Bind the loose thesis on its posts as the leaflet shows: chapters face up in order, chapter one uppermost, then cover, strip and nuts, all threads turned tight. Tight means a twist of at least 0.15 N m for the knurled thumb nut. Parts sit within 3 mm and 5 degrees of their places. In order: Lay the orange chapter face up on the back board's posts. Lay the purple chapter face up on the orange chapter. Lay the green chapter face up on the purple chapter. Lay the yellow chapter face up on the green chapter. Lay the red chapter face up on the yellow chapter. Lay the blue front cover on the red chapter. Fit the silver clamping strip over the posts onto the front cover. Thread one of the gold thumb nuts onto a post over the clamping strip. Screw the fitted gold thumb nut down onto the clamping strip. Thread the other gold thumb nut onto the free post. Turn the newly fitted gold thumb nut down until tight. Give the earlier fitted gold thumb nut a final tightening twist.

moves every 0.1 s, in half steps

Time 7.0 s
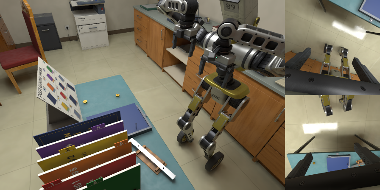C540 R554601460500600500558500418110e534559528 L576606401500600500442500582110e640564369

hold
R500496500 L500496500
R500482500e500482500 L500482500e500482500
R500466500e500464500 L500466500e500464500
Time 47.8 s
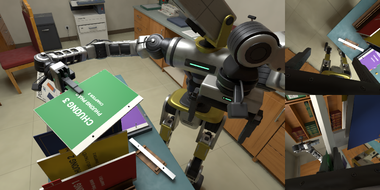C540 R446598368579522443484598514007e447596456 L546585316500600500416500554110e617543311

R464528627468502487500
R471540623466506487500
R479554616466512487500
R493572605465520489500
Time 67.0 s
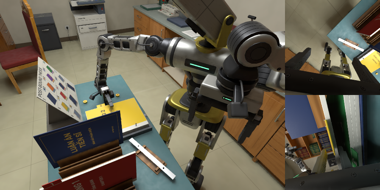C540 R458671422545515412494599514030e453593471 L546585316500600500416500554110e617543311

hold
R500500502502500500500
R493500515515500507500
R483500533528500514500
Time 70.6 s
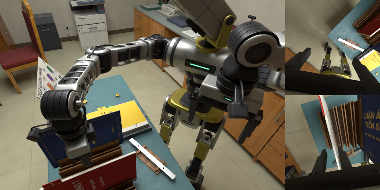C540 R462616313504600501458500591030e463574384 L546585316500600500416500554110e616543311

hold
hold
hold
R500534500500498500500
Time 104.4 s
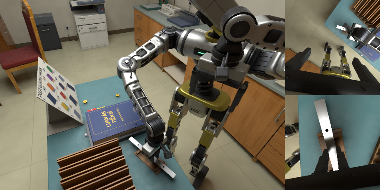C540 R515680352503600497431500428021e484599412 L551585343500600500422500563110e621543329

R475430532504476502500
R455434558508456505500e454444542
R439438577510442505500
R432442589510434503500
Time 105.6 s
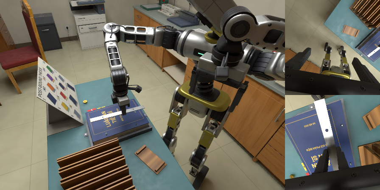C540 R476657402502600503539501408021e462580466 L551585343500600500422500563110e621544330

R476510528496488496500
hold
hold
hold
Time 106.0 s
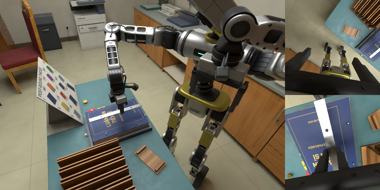C540 R474658404504600502542500409021e462581471 L552585343500600500422500563110e621544330

R510510477e497494470 Le500492498
R522522454
R527532442
R527536446
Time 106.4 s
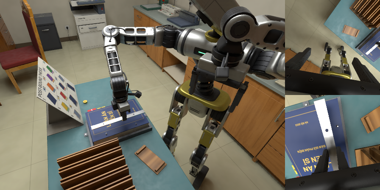C540 R478663395504600502542501409021e462581461 L552585343500600500422500563110e621543329

R520536460
R512536473
R505526486
R500512496
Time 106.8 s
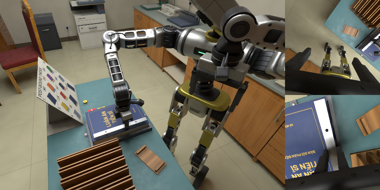C540 R481670390504600502542500409021e462585453 L551585343500600500422500563110e621543329

R500504500
R500502502
R500502500
hold
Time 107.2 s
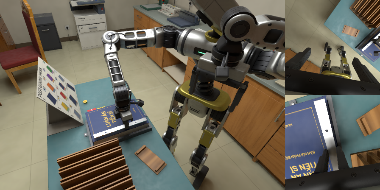C540 R481670390504600502542500409021e462585453 L551585343500600500422500563110e621543329

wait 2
R500502502
R502506502
R502508502
R500508500
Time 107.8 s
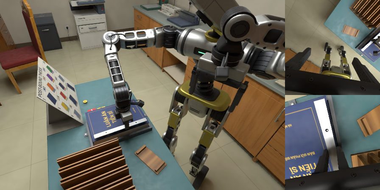C540 R481671390504600502542500409021e462586453 L551585343500600500422500563110e621543329

R500508500
R500508500
R500508500
R500506500
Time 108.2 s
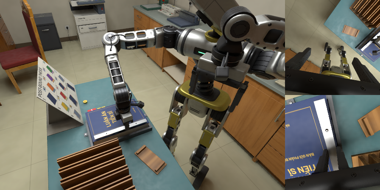C540 R481673390504600502542500409021e462587452 L551585343500600500422500563110e621543329

R500506500
hold
R500502500
hold
hold
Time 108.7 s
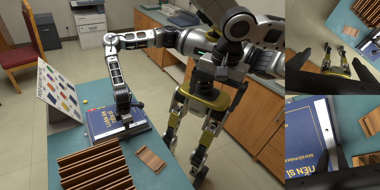C540 R481674390504600502542500409021e463587452 L551585343500600500422500563110e621543329

R500500500500500500521
hold
hold
hold
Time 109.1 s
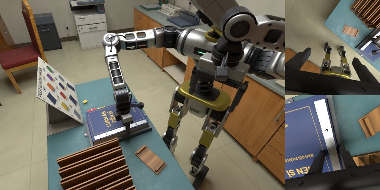C540 R481674390504600502542500409042e463587452 L551585343500600500422500563110e621543329

R498496500
R496472502
R487450507500502500500
R458452524500508498500
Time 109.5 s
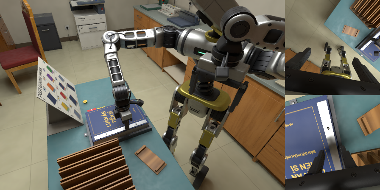C540 R480669391504600502541500409042e462585454 L551585343500600500422500563110e621543329

R428470548502514496500e495480562
R406484564504518496500
R400490570504520496500
R400496572504520496500
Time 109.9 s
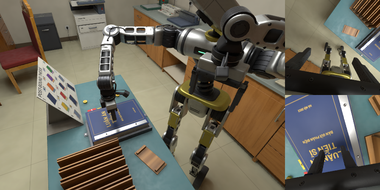C540 R461664403507600503529501404042e462582468 L551585343500600500422500563110e621543329

R399500574504520498500
R401502576504520500500
R403504578502518500500
R403508580502518500500
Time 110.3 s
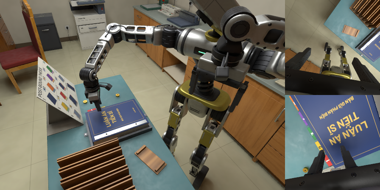C540 R440664420509600504515503401042e463583479 L552585343500600500422500563110e621543329

R405512582502520502500e504502520
R410518585502520504500e505502516
R412520585499518508500e503508512
R420526586497516508500
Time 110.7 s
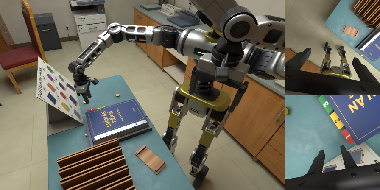C540 R422667436508600504503503400042e464585482 L551585343500600500422500563110e621543329

R431530584497516510500
R450528570497514510500
R465524553497508510500
R481514529497504506500
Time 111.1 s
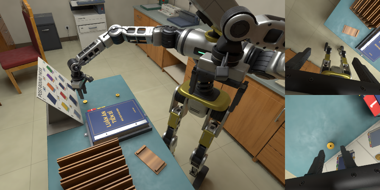C540 R408674453501600500491500400042e465588485 L551585343500600500422500563110e621543329

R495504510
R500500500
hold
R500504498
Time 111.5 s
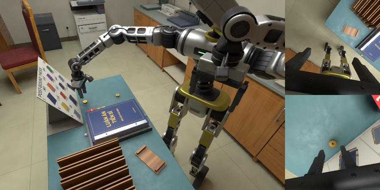C540 R408674455500600500491500400042e465588485 L552585343500600500422500563110e621543329

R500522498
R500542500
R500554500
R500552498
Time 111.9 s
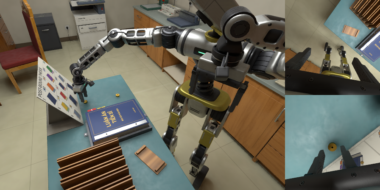C540 R408683454500600500490500400042e465592482 L551585343500600500422500563110e621543329

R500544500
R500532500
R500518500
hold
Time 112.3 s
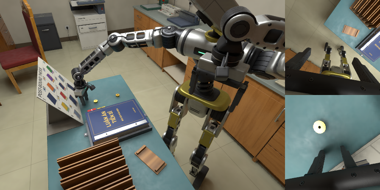C540 R408689454500600500491500400042e464596478 L551585343500600500422500563110e621543329

hold
hold
R512486501500500498500
R528472504498500496500
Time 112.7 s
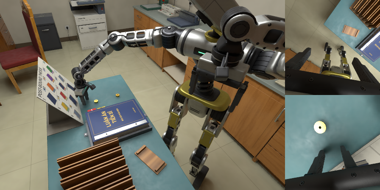C540 R409687454501600500491500400042e465595479 L551585343500600500422500563110e621543329

R540460505
R548456506498500498500
R550456504
R548462504500500500500
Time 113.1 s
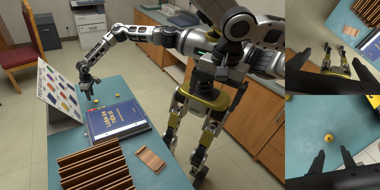C540 R419678455502600499491499400042e468588492 L551585343500600500422500563110e621543329

R542470502502500502500
R532478501502500504500
R518488502
hold
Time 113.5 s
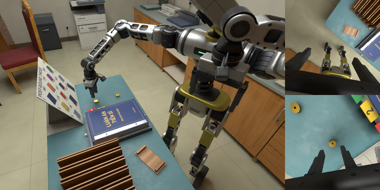C540 R425674456499600500491500400042e472586500 L552585343500600500422500563110e621543329

hold
hold
R500524500
R500546500
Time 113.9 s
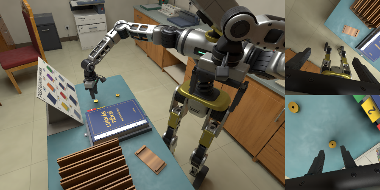C540 R425677456500600499491499400042e471586499 L552585343500600500422500563110e621543329

R500554500
R500552500e483508468
R500544500e488506473
R498532498
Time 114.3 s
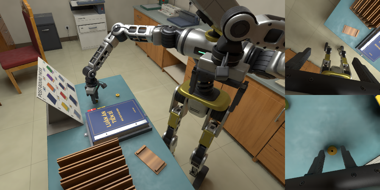C540 R425688456500600500491500400042e468588493 L551585343500600500422500563110e621543329

R502520500
R500506500
hold
hold
R500500500502500500460
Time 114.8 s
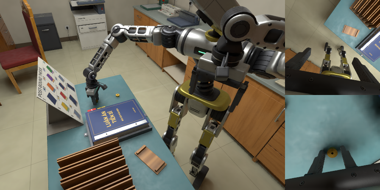C540 R425689456500600500491500400042e468589492 L552585343500600500422500563110e621543329

R500500500502500500460
R500500500500500500460
hold
hold
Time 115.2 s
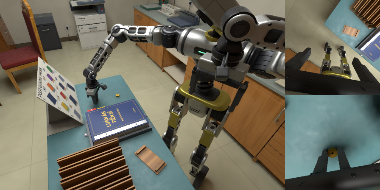C540 R425689456500600500491500400024e468589492 L551585343500600500422500563110e621543329

R500500500500500500490
R500482500500500500490
R500452500500500500490
R504432478500490498500
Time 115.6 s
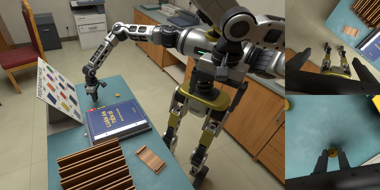C540 R425683456500600500491500400024e469587495 L551585343500600500422500563110e621543329

R513430445500472496500
R521436416501456494500
R527438396499446494500
R532444386498442496500
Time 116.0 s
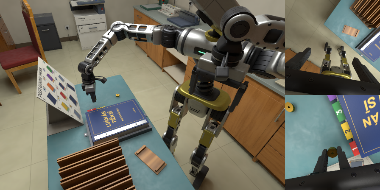C540 R430669436503600500525499403024e467585492 L551585343500600500422500563110e621543329

R536450381498440496500
R541458379498438496500e476484426
R544466379496438496500
R548476380496438498500
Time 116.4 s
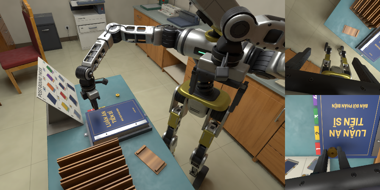C540 R439660410506600500566497425024e463582476 L551585343500600500422500563110e621543329

R552488380496440500500
R556502384496442504500
R559516395496446506500
R556526410497456506500e509506422
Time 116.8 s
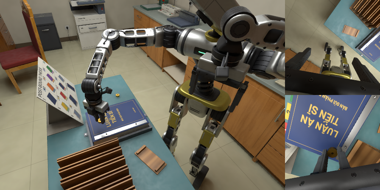C540 R451661386503600500591497459024e462584456 L551585343500600500422500563110e621543329

R548530434497468506500
R529524460497480506500
R513512485
hold
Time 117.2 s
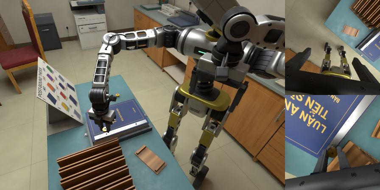C540 R457666379500600500596500470024e463585447 L551585343500600500422500563110e621543329

hold
hold
R500508500
R498518500
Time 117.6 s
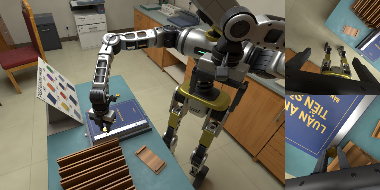C540 R457666379500600499595500470024e463585447 L552585343500600500422500563110e621543329

R500520500
R500514500
R500510500
R500508500
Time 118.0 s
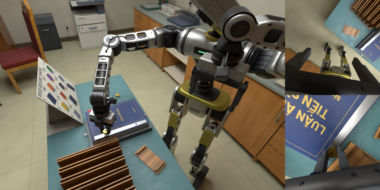C540 R457670379500600499595500470024e464587446 L551585343500600500422500563110e621543329

R500508500
R500506500
R500506500
R500506500
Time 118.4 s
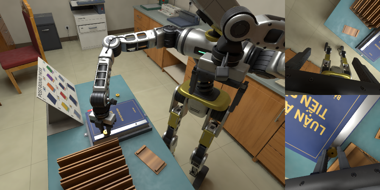C540 R457671379500600499595500470024e464588446 L552585343500600500422500563110e621543329

R500508500
R500506500
R500504500
R500504500
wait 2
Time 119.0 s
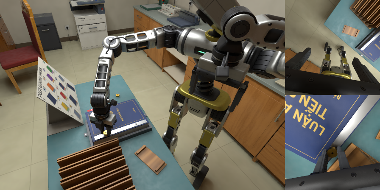C540 R457672379500600499595500470024e464589445 L552585343500600500422500563110e621543329

R500504500500550500500
R500504500500600500500
R500504500500618500500
R500504500500620500500e500494498
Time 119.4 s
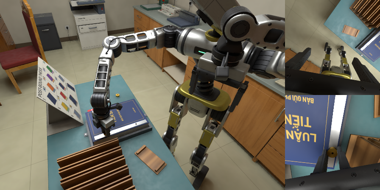C540 R457672379500600500564500423024e464589445 L552585343500600500422500563110e621543329

R500504500500620500500
R500504500500622500500
R500504500500622500500
R500504500500620500500
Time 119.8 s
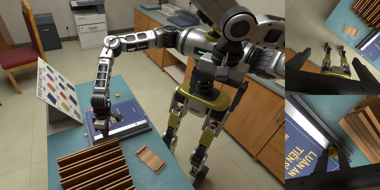C540 R457672379500600500480500402024e464588445 L552585343500600500422500563110e621543329

R500504500500620500500
R500504500500622500500e501496494
R500504500500622500500
R500504500500622500500
